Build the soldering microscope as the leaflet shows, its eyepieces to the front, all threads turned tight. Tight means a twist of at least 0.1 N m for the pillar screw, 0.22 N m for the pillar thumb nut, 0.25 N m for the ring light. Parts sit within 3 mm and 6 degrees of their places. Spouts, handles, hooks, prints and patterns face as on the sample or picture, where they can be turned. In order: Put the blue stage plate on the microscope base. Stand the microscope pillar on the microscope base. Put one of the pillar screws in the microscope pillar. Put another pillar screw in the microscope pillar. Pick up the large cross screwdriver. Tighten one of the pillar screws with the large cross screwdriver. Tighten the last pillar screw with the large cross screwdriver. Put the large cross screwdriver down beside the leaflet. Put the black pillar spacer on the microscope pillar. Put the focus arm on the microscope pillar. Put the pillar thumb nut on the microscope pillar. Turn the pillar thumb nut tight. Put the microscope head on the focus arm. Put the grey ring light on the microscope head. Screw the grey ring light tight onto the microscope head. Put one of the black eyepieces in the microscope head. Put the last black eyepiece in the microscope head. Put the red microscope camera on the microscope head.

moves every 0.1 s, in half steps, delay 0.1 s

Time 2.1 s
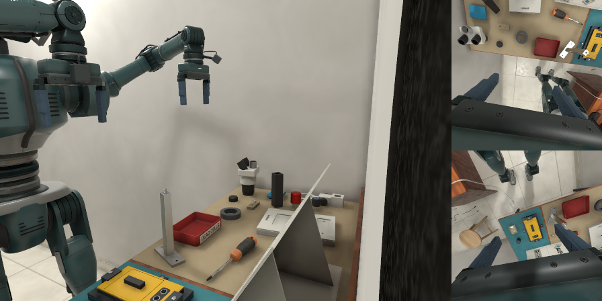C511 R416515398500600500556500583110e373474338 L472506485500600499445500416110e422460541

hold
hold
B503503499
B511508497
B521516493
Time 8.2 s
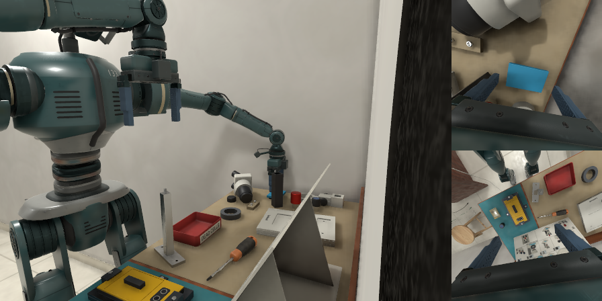C511 R460515393500600500562500578110e412474337 L551598528500600500548500588105e485508539

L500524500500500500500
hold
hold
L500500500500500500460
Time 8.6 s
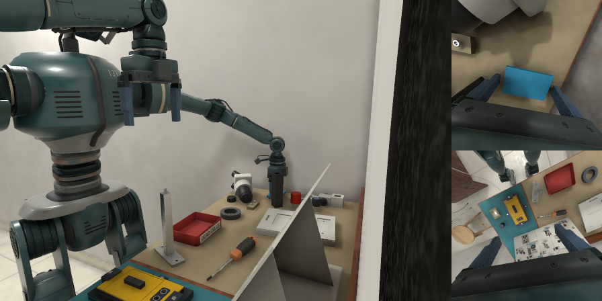C511 R460515393500600500562500578110e412474337 L551604528500600499547501588104e485514538

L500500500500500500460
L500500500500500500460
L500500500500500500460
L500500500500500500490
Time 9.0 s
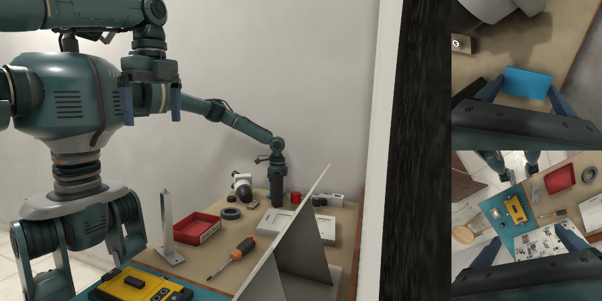C511 R460515393500600500562500578110e412474337 L551604528500600499547501588089e485513538

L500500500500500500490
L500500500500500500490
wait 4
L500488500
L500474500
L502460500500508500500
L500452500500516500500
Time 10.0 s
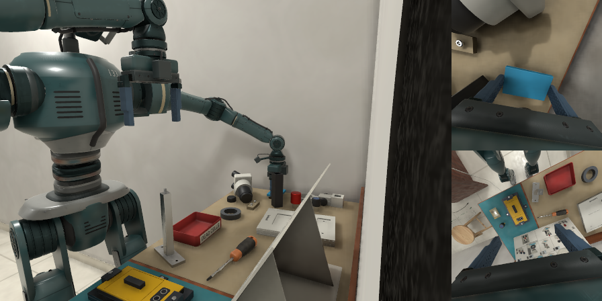C511 R460515393500600500562500578110e412474337 L551602528500600500547500588089e485511539

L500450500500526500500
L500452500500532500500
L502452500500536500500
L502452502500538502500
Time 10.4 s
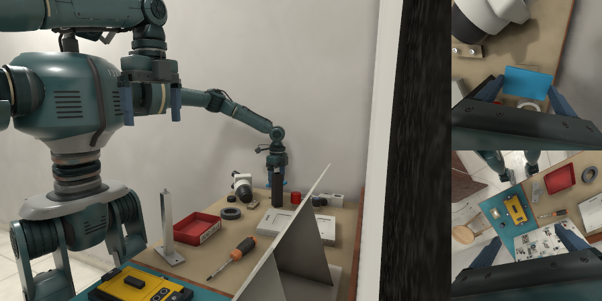C511 R460515393500600500562500578110e412474337 L551591528501600500562500578089e485502541

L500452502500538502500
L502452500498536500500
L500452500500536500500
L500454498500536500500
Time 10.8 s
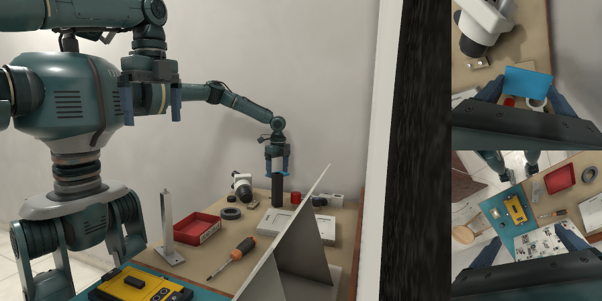C511 R460515393500600500562500578110e412474337 L551581529500600500581500558089e484494541

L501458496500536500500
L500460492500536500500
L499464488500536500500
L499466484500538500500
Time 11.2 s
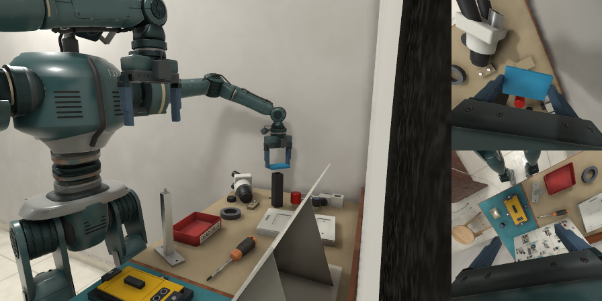C511 R460515393500600500562500578110e412474337 L551572527500600500594500534089e483487541

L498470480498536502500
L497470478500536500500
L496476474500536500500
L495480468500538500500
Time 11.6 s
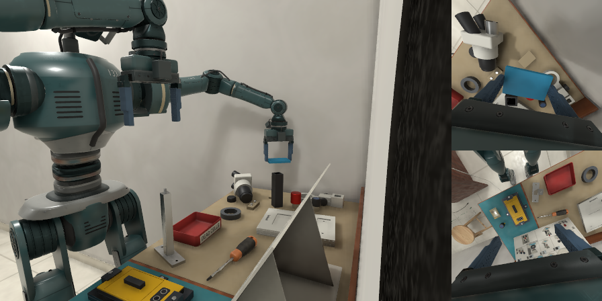C511 R460515393500600500562500578110e412474337 L551565524500600500600500507089e483484541

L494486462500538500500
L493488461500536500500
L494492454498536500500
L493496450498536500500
